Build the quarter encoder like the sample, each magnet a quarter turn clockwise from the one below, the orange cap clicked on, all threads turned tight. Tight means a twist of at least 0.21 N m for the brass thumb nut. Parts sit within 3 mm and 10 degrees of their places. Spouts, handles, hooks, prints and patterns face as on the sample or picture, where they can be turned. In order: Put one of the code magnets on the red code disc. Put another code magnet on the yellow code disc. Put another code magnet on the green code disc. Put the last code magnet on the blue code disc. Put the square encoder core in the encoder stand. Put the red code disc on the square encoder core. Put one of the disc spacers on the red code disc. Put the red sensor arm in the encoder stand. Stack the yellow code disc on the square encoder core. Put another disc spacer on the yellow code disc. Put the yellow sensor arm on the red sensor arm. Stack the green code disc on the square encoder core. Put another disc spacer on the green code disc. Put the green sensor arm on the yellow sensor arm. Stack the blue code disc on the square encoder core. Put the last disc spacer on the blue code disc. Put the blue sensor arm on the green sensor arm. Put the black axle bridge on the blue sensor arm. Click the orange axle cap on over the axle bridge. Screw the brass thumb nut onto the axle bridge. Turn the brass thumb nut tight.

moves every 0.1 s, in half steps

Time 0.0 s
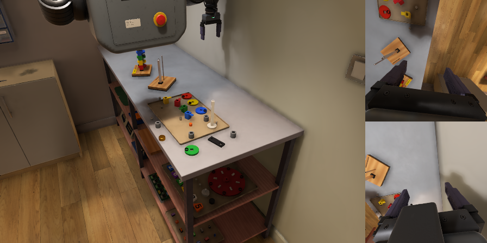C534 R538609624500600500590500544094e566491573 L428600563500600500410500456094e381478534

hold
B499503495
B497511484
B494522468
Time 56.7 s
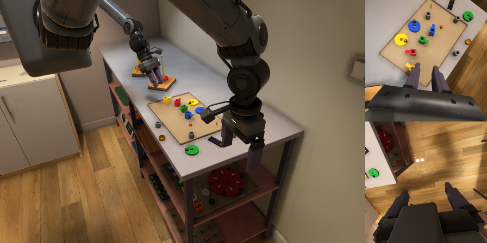C534 R534609368500600500543500410094e482491341 L468639529541586471443500418031e391540592

L500526399502480501500
L498526400499480502500
L500528399500482500500e598546460
L500530400502482501500e601552448
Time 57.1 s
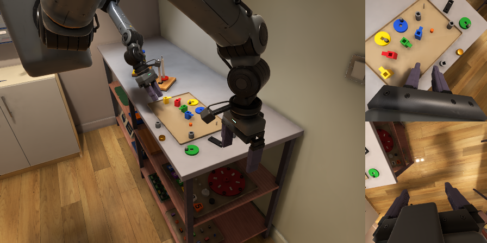C534 R534609368500600500543500410094e482491341 L468645506544587478456500410031e411550586

L499540407501482503500e590564439
L501550418499484502500e571566438
L500550448500490500500
L499544480
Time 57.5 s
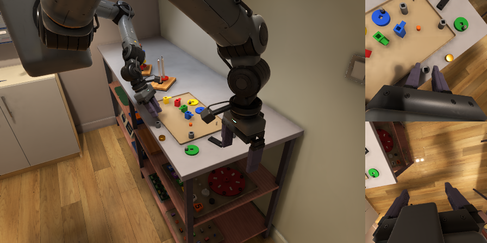C534 R534609368500600500543500410094e482491341 L468655489546587484467500406031e426563574

L498526499
L499508502
hold
hold
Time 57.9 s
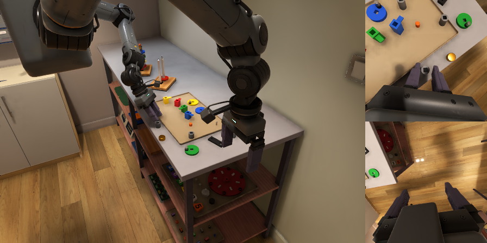C534 R534609368500600500543500410094e482491341 L468659489546587484467500406031e426565573

L500510500
L500522500
L501534498
L500542500
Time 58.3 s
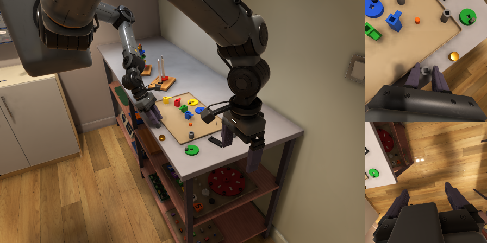C534 R534609368500600500543500410094e482491341 L468665489546588484467500406031e426567572

L498534499
L500520500
L500510500
hold
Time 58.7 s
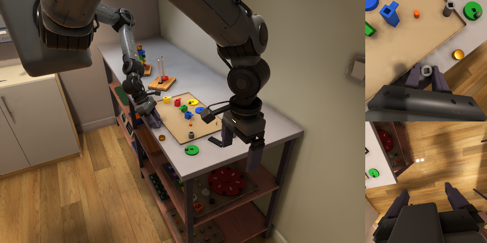C534 R534609368500600500543500410094e482491341 L468669489546588484467500406031e426570570

hold
L500500500500500500469
hold
hold
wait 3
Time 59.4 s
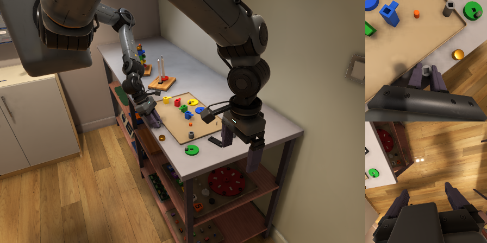C534 R534609368500600500543500410094e482491341 L468669489546588484467500406023e426570570

hold
hold
L501482503
L500458506
L501434520
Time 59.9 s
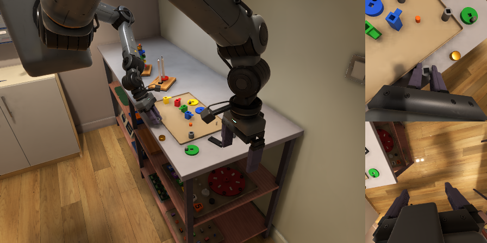C534 R534609368500600500543500410094e482491341 L468662490546587484467500406023e425568572

L500420537500502500500e482442538
L499424560502504501500
L501438578502506501500
L500456589500506500500
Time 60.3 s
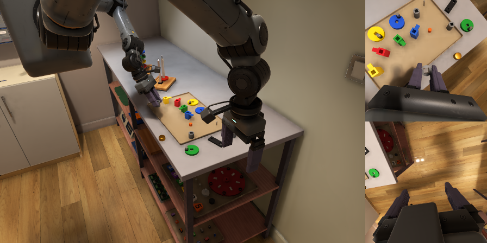C534 R534609368500600500543500410094e482491341 L468647504545588483464501407023e417554582

L500468595500508500500
L499472597500508500500
L499472599500506500500
L499472599500506500500e416458522
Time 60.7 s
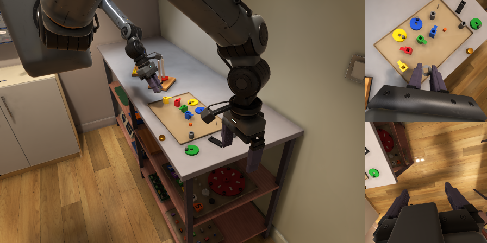C534 R534609368500600500543500410094e482491341 L468641523544588481459500409023e397544591

L501472598500506500500e428462512
L503472598500506500500
L500472600500506500500
L500472600500506500500
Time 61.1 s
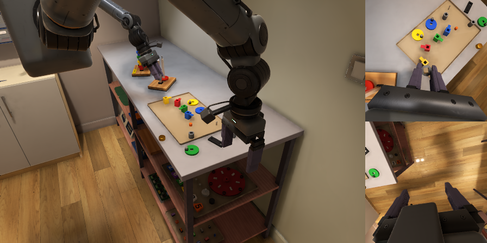C534 R534609368500600500543500410094e482491341 L468634548543587478454500411023e380537593

L499472599500506500500
L500472600500506500500
L500472600502508501500
L501472598502508501500
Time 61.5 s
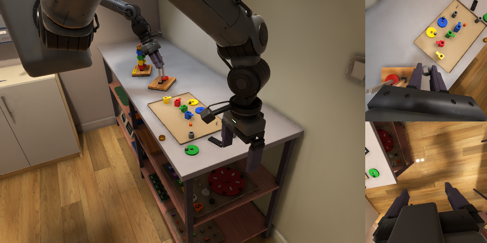C534 R534609368500600500543500410094e482491341 L468628570542587476449501414023e371535593

L501470598500506500500e492484499
L499472597500506500500
L501472598500506500500
L501476598500506500500
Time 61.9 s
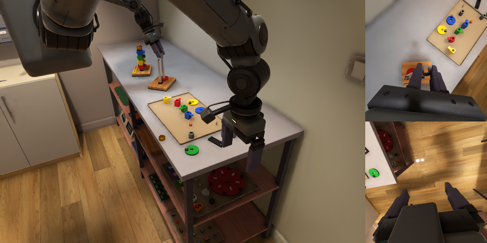C534 R534609368500600500543500410094e482491341 L468621592541587473445500416023e371532592

L501480593502506501500
L500502565
L500522532500502500500
L498522510
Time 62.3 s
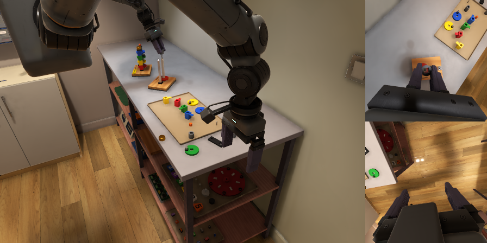C534 R534609368500600500543500410094e482491341 L468622604540587472443500418023e376532593

hold
hold
hold
L501506498507500503500
L503512499512500507500
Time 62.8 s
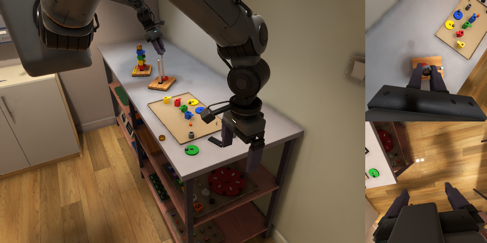C534 R534609368500600500543500410094e482491341 L468623604539588474443502418023e376532593

L503518497518500509500
L502520496520500510500
L500520496518500509500
L501516498515500506500
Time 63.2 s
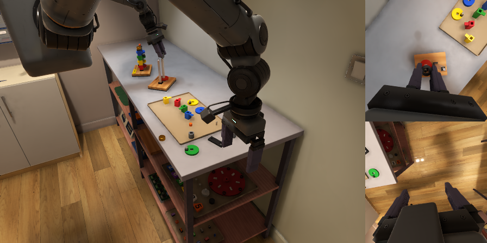C534 R534609368500600500543500410094e482491341 L468627603533593486442508419023e380531593

L501514498509500504500
L501512498504498502500
L500506500502496501500
L499504502501494498500
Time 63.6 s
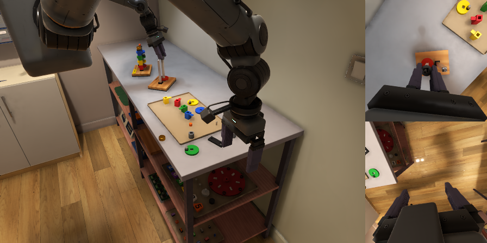C534 R534609368500600500544500410094e482491341 L468630604531595492443511418023e381532593

L498502506499492497500
L498500506497496497500
L498498506491510496500
L498500506484520496500e512498498
